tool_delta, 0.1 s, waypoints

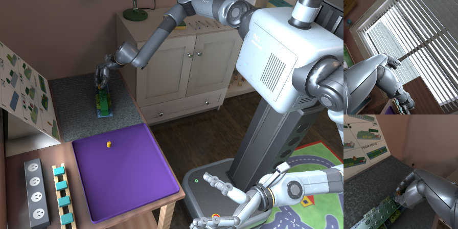R -249 788 972, -21 88 -41, -69 16 70, 1, tips 17 33 123, 24 57 124, 6 45 63, -14 43 56. L 131 552 295, -96 -3 27, 27 -8 96, 96, tips 17 13 122, 29 -106 123, 6 -107 125, -18 -107 121. Base. Camera 849, 7 70 71, 99 -10 0

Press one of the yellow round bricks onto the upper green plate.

R494502508499499501499t507530488i498472485m500500500r500500500 L499500501499499501500 B500500500
